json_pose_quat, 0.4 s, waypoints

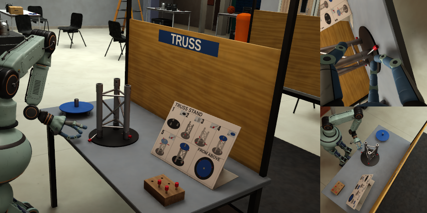R 354 29 765, 71 -53 -46, 8 71 -70, 47, tips 0 -75 147, 9 5 147, -9 5 147. Base. Camera -548 -1309 1484, 70 63 -33, 68 -73 6
{"arm": {"position": [0.354, 0.029, 0.765], "rotation": [0.372, -0.112, 0.847, -0.363], "gripper": 0.047, "thumb": [0.000, -0.075, 0.147], "index": [0.009, 0.005, 0.147], "middle": [-0.009, 0.005, 0.147]}, "base": [0.000, 0.000, 0.000]}

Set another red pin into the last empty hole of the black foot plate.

{"arm": {"position": [0.345, 0.022, 0.748], "rotation": [0.426, -0.061, 0.863, -0.265], "thumb": [0.000, -0.076, 0.146], "index": [0.008, 0.005, 0.147], "middle": [-0.010, 0.005, 0.147]}}
